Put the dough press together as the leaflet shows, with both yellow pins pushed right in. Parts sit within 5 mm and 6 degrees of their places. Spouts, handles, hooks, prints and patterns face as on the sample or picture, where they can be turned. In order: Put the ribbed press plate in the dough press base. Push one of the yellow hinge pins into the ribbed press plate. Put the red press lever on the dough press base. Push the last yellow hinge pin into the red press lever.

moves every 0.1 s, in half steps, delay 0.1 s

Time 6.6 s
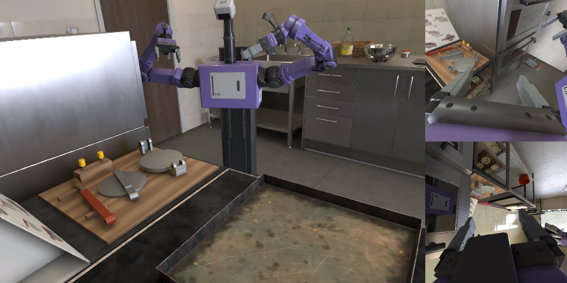C522 R447538619514558420594517528094e396565704 L530530552409542501505510599094e634546602

hold
R506504498504502502500
R514508492508506504500
R532518483518512510500
R549528473528518515500
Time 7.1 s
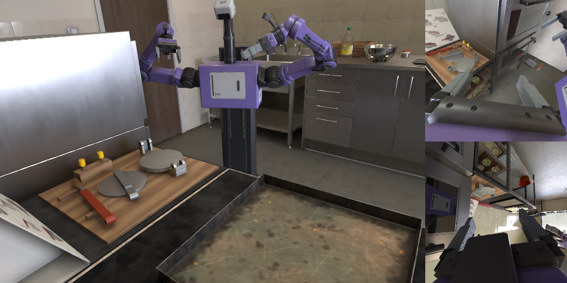C522 R448538618512560421595517527094e395563703 L530530552409542501505510599094e634546602

R569540464541526521500
R585548456549532525500
R597552452555538529500
R603554449557540531500
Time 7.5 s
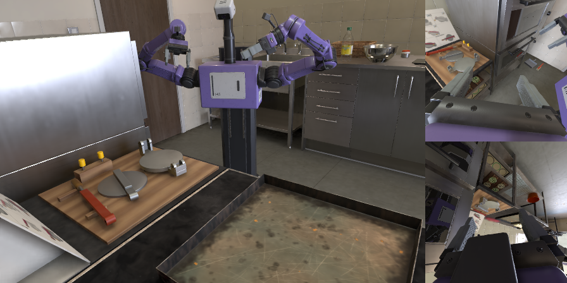C522 R459545612493577437596523518094e398545688 L530530552409542501505510599094e634546602

R605554451559540533500
R605552453559540533500
R597548458555536529500
R589542462549532525500
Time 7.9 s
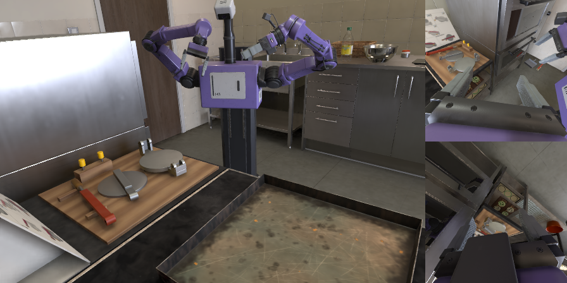C522 R477554604466589471593537506094e421518667 L530531551409542501505510599094e634546602

R571532470536526519500
R551522479526518513500
R532512489516510508500
R516506496
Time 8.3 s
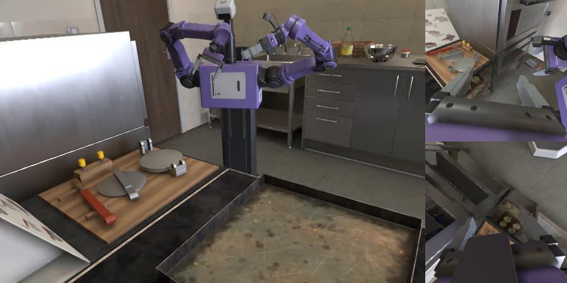C522 R488559599453588497588547501094e448509655 L530531551409542501505510599094e634546602

hold
hold
hold
hold
B502500504
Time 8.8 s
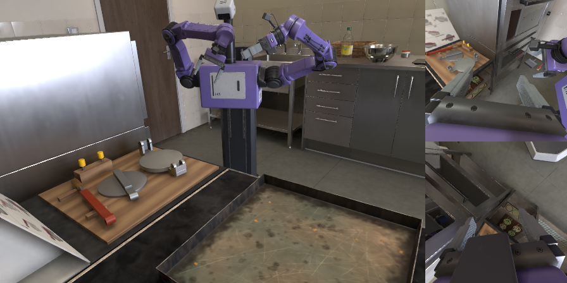C522 R490560599452588499588548501094e452508653 L530531552409542501505510599094e634546602

B506500514
B511500528
B517501543
L504502498 B523501555
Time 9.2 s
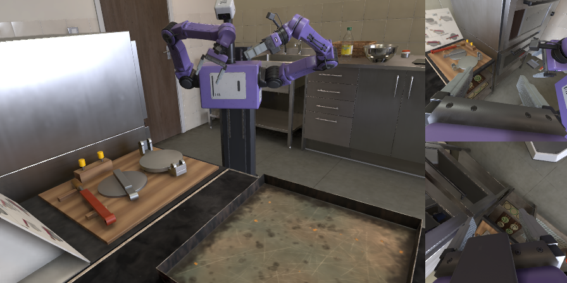C522 R493559595453588496588548506094e452508649 L535530549409542496500510599094e636546604

B527502566
R502500496 L504500498 B530502572
R502500498 B532502578
B534502579
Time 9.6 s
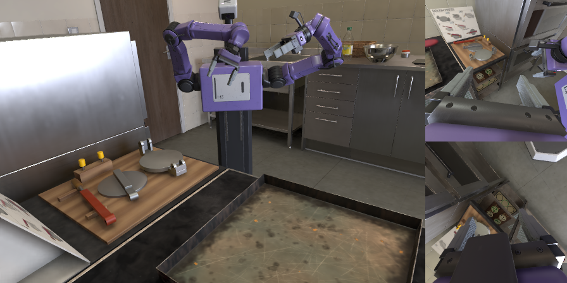C522 R508560578454588488585548522094e457509626 L558530542412542479482510598094e646546614

B533503581
B532502578
B529502570
B526502560
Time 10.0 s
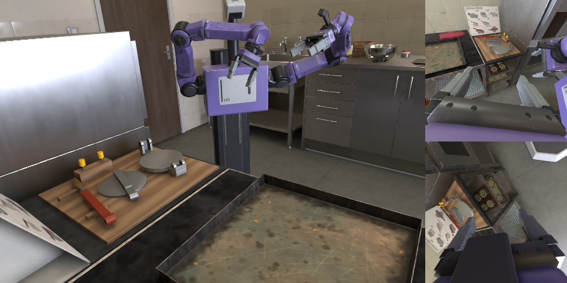C522 R526560564457588479579548539094e469509598 L583531538418542462463510592094e655546629

B521501552
B516501538
L496500502 B510501523
R496498502 B505501510
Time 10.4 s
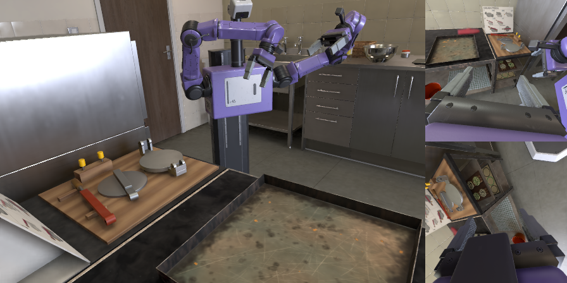C522 R543560556461588473572548550094e480509581 L603531539424542450449510585094e660546639

R494500502 L494500500 B506501501
B514500499
B526500499
B537500498
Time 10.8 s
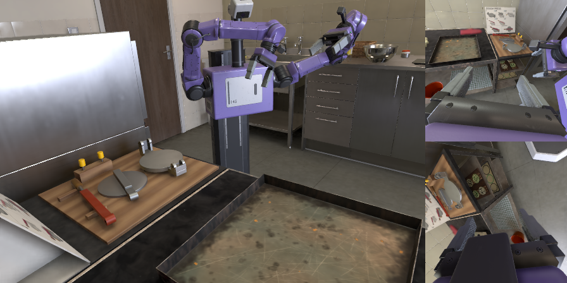C522 R544559554462588472572548551094e482508577 L604530538425542449448511585094e661546638

B547500498
B555500497
B561500498
R500500498 B566500498
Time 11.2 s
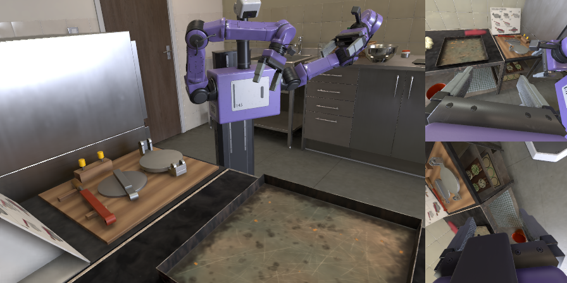C522 R549560534461588472572548551094e486509560 L610530518425542449448510585094e666546621

B571500498
B573500498
B574500498
B572500498
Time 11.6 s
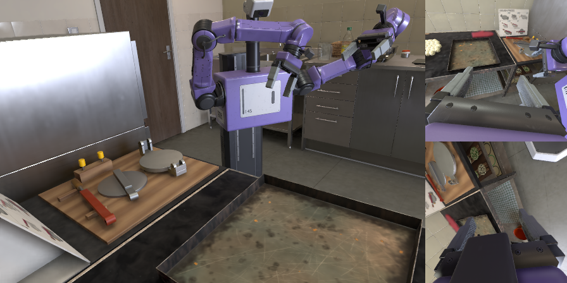C522 R557560507461588472572548551094e494508534 L617531490425542450449510585094e673546594

B570500498
B565500498
B559500498
B552500499
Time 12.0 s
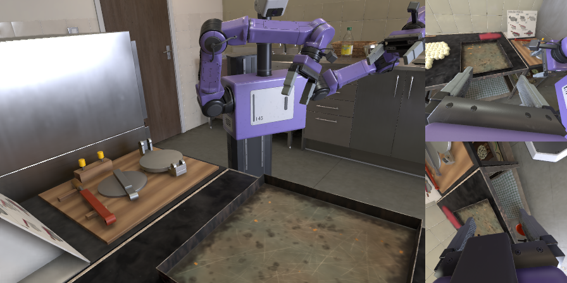C522 R564560480461588473572548550094e501509507 L624531463424542450449510586094e681546566

B543500499
B534500500
B523500500
L498496506 B512500500
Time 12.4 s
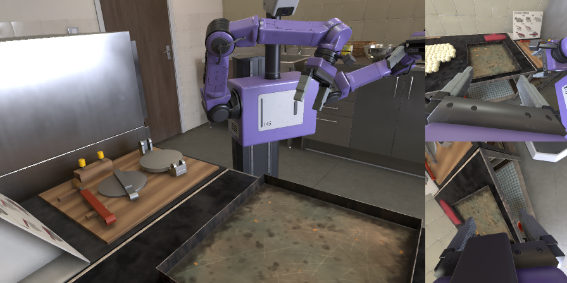C522 R569560464461588473572548550094e506509489 L629531446424542450449510586094e686546548

B504500498
B500500495
B500500489
B500500481
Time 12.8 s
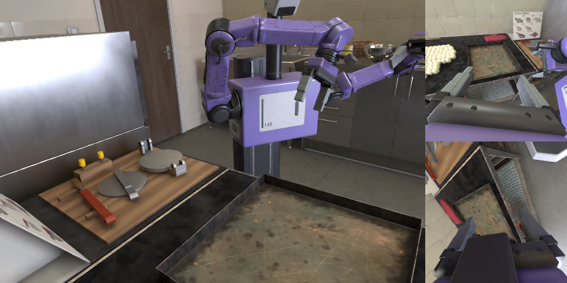C522 R568559462461588473573548549094e507509487 L628530445424542451450510586094e687546544

B501500473
R498500498e498504494 B501500466
L496500500 B502500459
R498500500500502500500 B502500453
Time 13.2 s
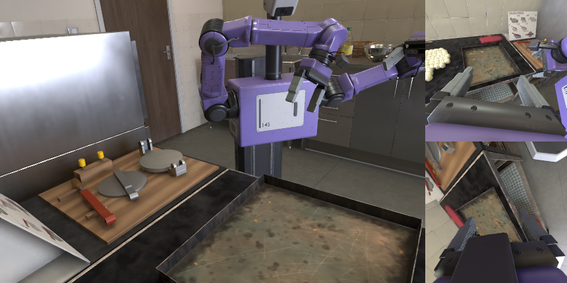C522 R562560461459588476576548544094e502509490 L620531439421542456456510589094e686546535

R498500500 L496500498 B502500447
B502500441
B503500436
R498500500 B503500431
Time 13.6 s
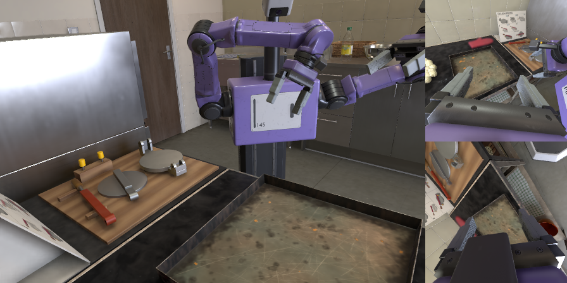C522 R547560461455588483582548530094e493509497 L600531429414542470472510595094e682546515

B503500426
B503500422
B503500419
R498500502 B503500416
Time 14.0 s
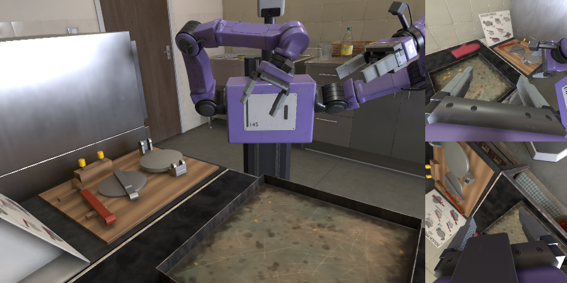C522 R527560463453588493587548513094e483509510 L574531422410542488492510599094e672546489

L498500500 B503500413
B504500410
B504500409
B504500408
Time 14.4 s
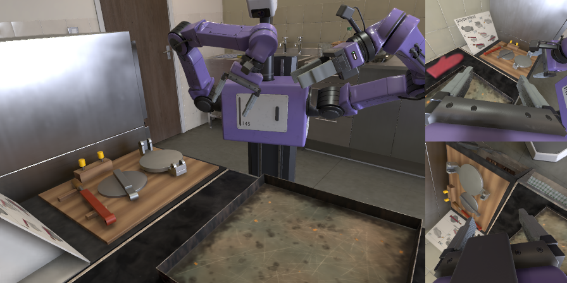C522 R507560472453588505587548491094e475509527 L541531420410542511516510598094e653546462

B503500407
B503500407
L500498502 B504500408
L500498502 B504500410
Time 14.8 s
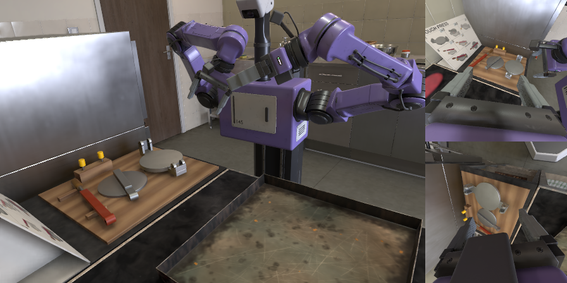C522 R487560486455588517582548469094e471509547 L508531427416542533541510591094e627546439

B504500411
B503500413
B503500416
B503500420
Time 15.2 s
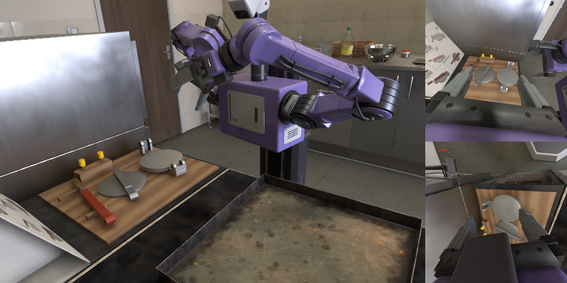C522 R473560503461588527572548450094e472509567 L478531441426542553562510578094e596546424

B503500424
B503500428
B503500432
L502500500 B503500438
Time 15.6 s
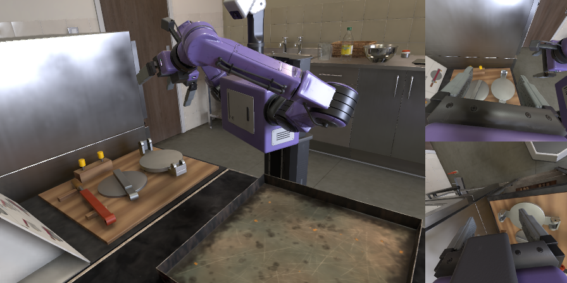C522 R464560521467588535560548436094e477509584 L456531459439542567577510563094e568546417

B503500444
B502500450
B502500455
R500498498 B501500462
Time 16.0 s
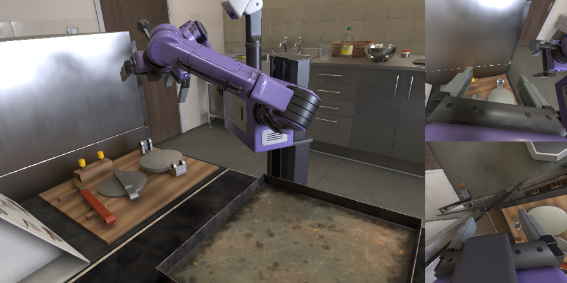C522 R460560534473588539550548427094e483509595 L443531474450542576586510551094e545546416

L502498500 B501500469
B501500476
R502500498 B501500482
L502500496 B501500489
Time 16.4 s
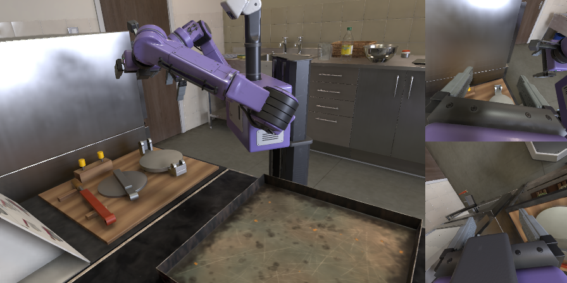C522 R459559542476588541543548423094e488509601 L437530484457542580590510543094e533546417

hold
hold
hold
hold
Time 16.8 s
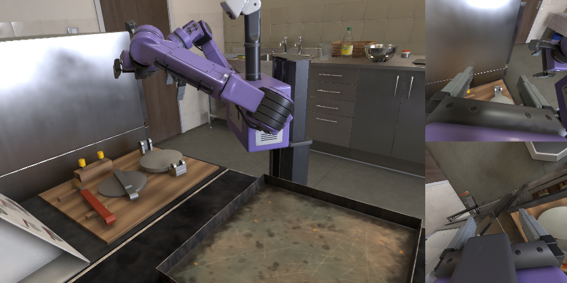C522 R459560543477588542542548423094e489509602 L436531485458542580590510542094e530546417

hold
R490504494498498504489 L498508496498500498492
R476510485496494510468 L496520490494500494477
R451520465492486520500 L492544480488498490500
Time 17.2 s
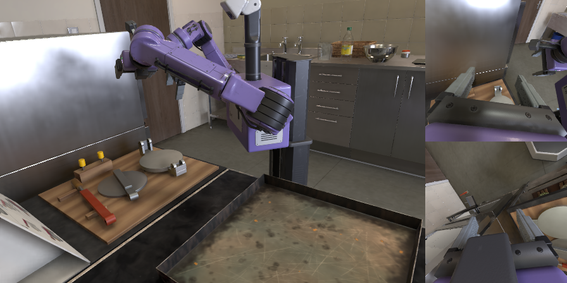C522 R458560542476588541542548423069e488509602 L436531484458543580590510542073e530546417

R427530448489480528485 L485568470480498484486
R402540424481474538500 L479598457471496477500
R384548407473472545500e416570482 L473620445465496471500
R375552393461472547500e410582484 L468636439459494469500
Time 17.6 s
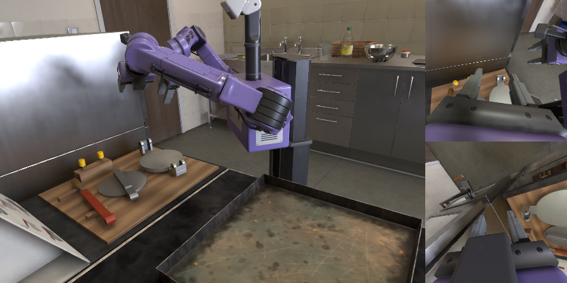C522 R449564535461586534543549424047e481514600 L434540480461553575590507542057e529546418

R373554385453476547500e414590486 L466642435457492469500
R377554381443484545500e426588486 L466644437455490471500
R383554379437490544500e437586480 L466644437455490471500
R389552379431498544500e451580469 L464640439457490475500
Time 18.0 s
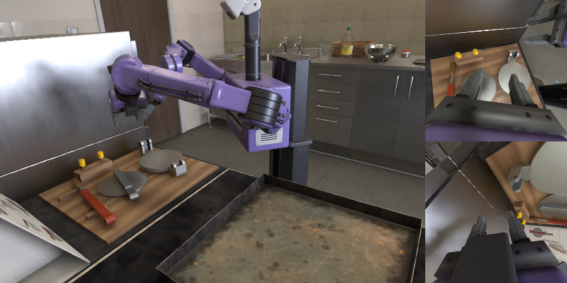C522 R425574514434575504540539417047e467527596 L428567468471577556589501546057e525545419

R395550383429504542500e461576459 L465634445459490477500
R403550394435510538500e473570451 L469624455466490481500
R414550410443510531500e481566446 L477612465474492487500
R430550434459508523500e487556452 L485596476482494492500
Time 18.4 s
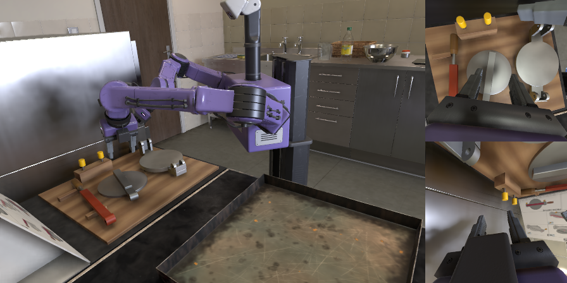C522 R408582495419556482530513406047e460540590 L423589459480591536586499551057e517544423

R445546455472506517500e493544464 L494578486490496496500
R461536475e495532476 L498554496
R476526489e498522486 L500536500
R486514496 L500520500
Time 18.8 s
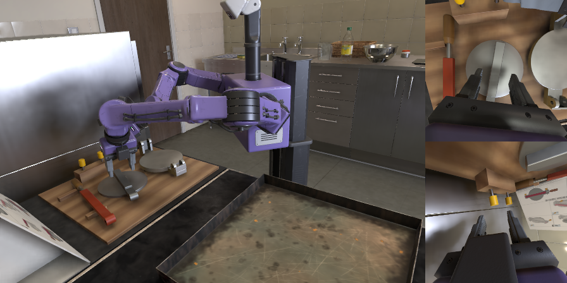C522 R399590488414546477526501403047e458549582 L421602457481594530585500552057e514546424

L500508500
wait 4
L500498502
hold
hold
R498506500 L500510502
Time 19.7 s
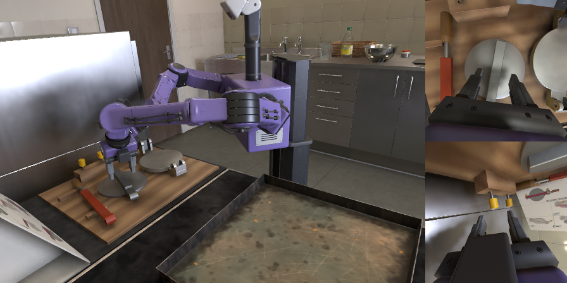C522 R398591487414545477526500404047e458550582 L421603457481594530585500553057e513547423

R494512500 L500520500
R488524498 L498536500
R482532496 L498540498
R482534496 L498536500
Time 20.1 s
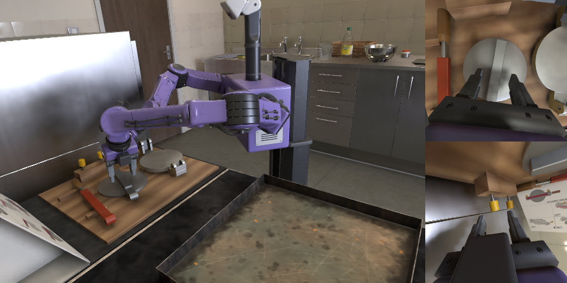C522 R396593487414545477526500403047e458551581 L421607457481594530585500553057e513548423

R482530496 L500522500
R490520498
R494512500498500500500
R498504500
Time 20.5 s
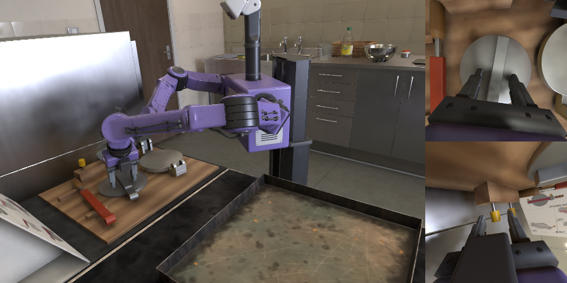C522 R394598487414545477526500403047e458554579 L421611457481594530585500553057e513549423

L500500500
hold
R500500500500500500460 L500500500500500500460
R500500500500500500460 L500500500500500500460
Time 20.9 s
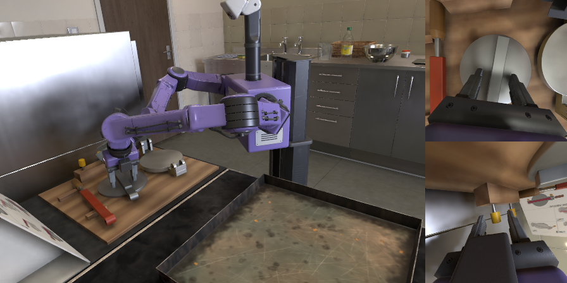C522 R393599487414545477526500403047e458554579 L421611457481594530585500553057e513549423

R500500500500500500471 L500500500500500500461
hold
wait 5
R502494498e496506502
R502484498
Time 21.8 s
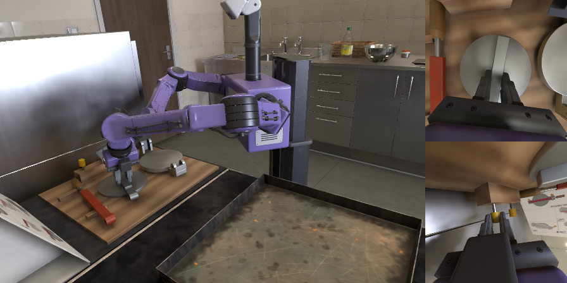C522 R393599487414545477526500403018e458554579 L421611457481594530585500553023e513549423

R502468498
R506454498496500498500
R514446498492506496500
R526446499484512492500
